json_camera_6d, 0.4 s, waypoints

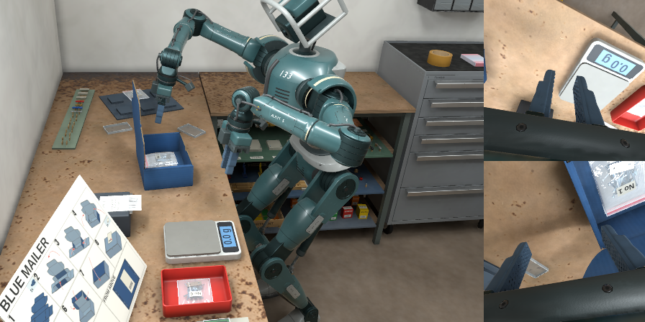R -288 -166 1813, -26 84 48, 5 51 -86, 88. L -41 17 1457, -25 87 42, 37 48 -79, 24. Base. Camera 913, 6 -87 -50
{"right": {"position": [-0.288, -0.166, 1.813], "rotation": [0.965, 0.199, 0.171, 0.047, 0.511, -0.858], "gripper": 0.088}, "left": {"position": [-0.041, 0.017, 1.457], "rotation": [0.894, 0.045, 0.446, 0.371, 0.483, -0.793], "gripper": 0.024}, "base": [0.000, 0.000, 0.000]}

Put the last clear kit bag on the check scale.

{"right": {"position": [-0.341, -0.240, 1.932], "rotation": [0.920, 0.378, -0.103, -0.290, 0.479, -0.829], "gripper": 0.088}, "left": {"position": [-0.041, 0.017, 1.457], "rotation": [0.894, 0.045, 0.445, 0.371, 0.483, -0.793], "gripper": 0.024}, "base": [0.000, 0.000, 0.000]}
